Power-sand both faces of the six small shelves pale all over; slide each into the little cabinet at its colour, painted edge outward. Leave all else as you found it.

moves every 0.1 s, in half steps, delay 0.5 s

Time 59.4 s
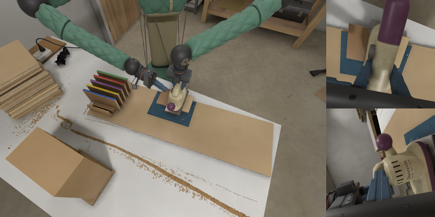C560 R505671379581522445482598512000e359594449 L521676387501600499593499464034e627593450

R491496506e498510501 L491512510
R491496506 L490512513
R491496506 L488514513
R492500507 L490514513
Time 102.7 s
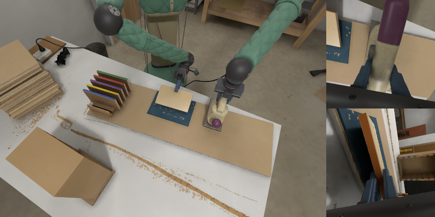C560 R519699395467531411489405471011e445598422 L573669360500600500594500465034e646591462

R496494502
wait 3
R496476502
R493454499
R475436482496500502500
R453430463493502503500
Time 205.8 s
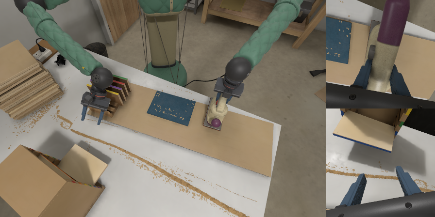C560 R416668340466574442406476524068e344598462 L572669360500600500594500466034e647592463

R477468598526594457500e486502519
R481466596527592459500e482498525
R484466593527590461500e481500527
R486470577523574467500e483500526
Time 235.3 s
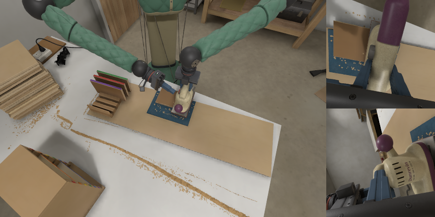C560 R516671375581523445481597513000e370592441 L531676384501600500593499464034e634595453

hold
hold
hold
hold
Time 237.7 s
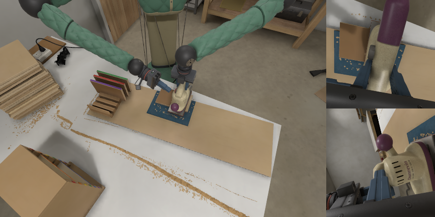C560 R510671378581523445481597513000e364592445 L526676386501600500593499464035e631595451

R492496507e496514502 L491508510e487516490
R492498507e496514502 L489508511e485514489
R491498506e496514502 L493508509e487514490
R491498506e496514502 L491508510e487516490
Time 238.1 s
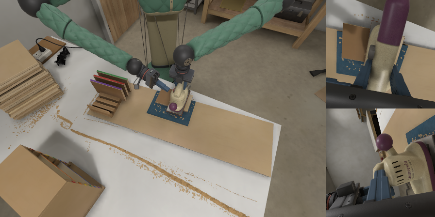C560 R508671379581523445481597513000e362592446 L523676387501600500593499464034e630595451

R492496507e498512501 L489508511e487516490
R492496507 L489508511e485512491
R492496507 L491508510e485514491
R492496507 L489508511e485516491
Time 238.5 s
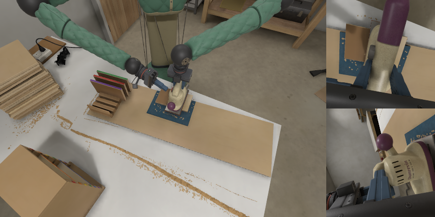C560 R506671380581523445481597513000e360592448 L522676388501600500593499464034e629595450

R492496507 L490508513e485516491
R493498505 L491508510e485514491
R493498505 L491508510e486518493
R491496506 L491508510e489518494
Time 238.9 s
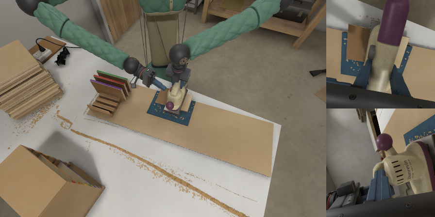C560 R504671380581523445481597513000e358592449 L520676388501600500593499464034e628595449

R492496507 L493508509e488514492
R494496507 L491508510e484516492
R494498507 L491508510e485516491
R494496507 L491508510e486516493
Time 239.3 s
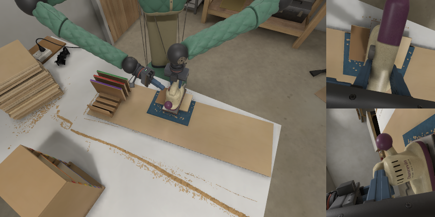C560 R502671381581523445481597513000e356592451 L517676389500600500593500464034e626595449

R492496507 L491508510e485514491
R492496507 L493508509e486516493
R492498507 L491508510e487516494
R492498507 L489508511e484516492
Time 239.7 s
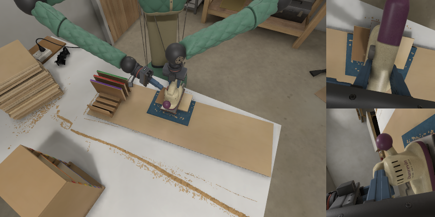C560 R500671382581523445481597513000e354593452 L516676390501600500593499464034e625595448

R492496507 L489508511e484518492
R494496507 L493508509e486516493
R493496505 L493508509e485516491
R493496505 L491508510e484516493
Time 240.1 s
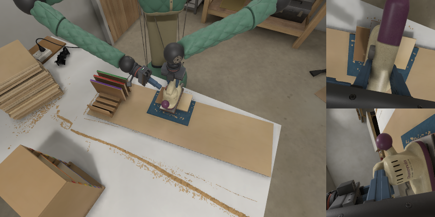C560 R498671383581523445481597512000e353593453 L514676391501600500593499464034e624595448

R492498507 L490508513e485516491
R492496507 L493508509e486516493
R492498507 L491508510e487520494
R494496507 L491508510e486516493
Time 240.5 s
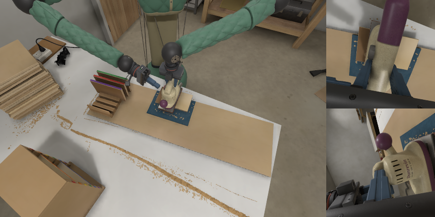C560 R496671384581523445481597513000e351593455 L512676392501600500593499464034e623595447

R494496507 L493508509e484514493
R494496507 L491508510e486516493
R492496507 L490508513e484520493
R492496507 L491508510e486516493
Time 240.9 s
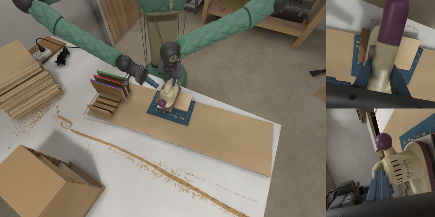C560 R494671385581523445481597513000e349594457 L510676392501600500593499464034e622595446

R494496507 L491508510e484516493
R494498507 L491508510e484516492
R493496505 L493508509e484520493
R492496507 L491508510e486516493
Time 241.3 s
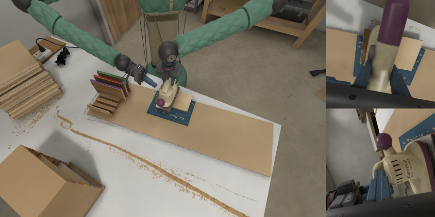C560 R492671386581523445481597513000e347594459 L508676393501600500593499464034e620595445

R492496507 L492508512e486512493
R494498507 L493508509
R495496504 L491508510
L491508510
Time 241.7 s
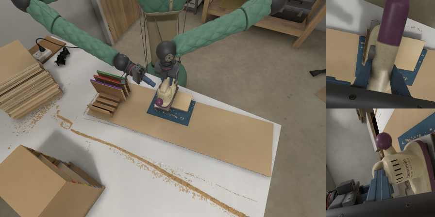C560 R490671387581523445481597513000e345594460 L506676394501600500593499464034e619595445

L497508508
L499508507
hold
hold
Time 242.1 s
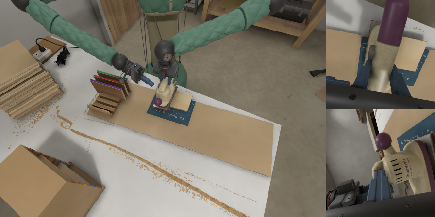C560 R488671388581523445481597513000e343595462 L504676395501600500593499464034e617595444

hold
hold
hold
hold
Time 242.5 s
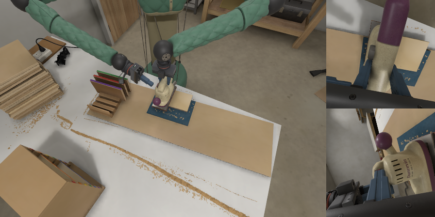C560 R487671387581523445481597513000e343595462 L503676395501600500593499464034e617595444

hold
hold
hold
hold
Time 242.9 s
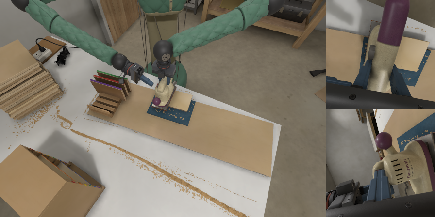C560 R487671387581523445481597513000e343595462 L503676395501600500593499464034e617595444

hold
hold
hold
hold
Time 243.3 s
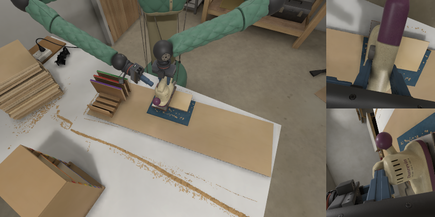C560 R487671387581523445481597513000e343595462 L503676395501600500593499464034e617595444

hold
hold
hold
hold
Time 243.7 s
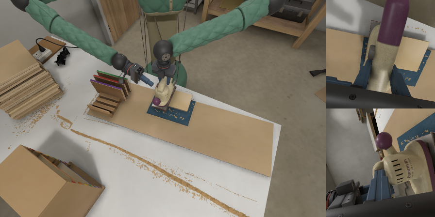C560 R487671387581523445481597513000e343595462 L503676395501600500593499464034e617595444

hold
hold
hold
R507496501
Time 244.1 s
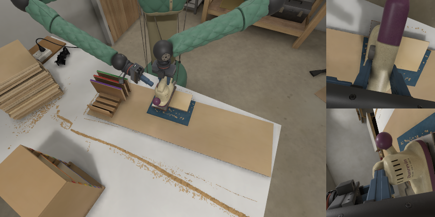C560 R487671387581523445481597513000e343595462 L503676395501600500593499464034e617595444

R513496499
R520498496
R526498494
R527496493
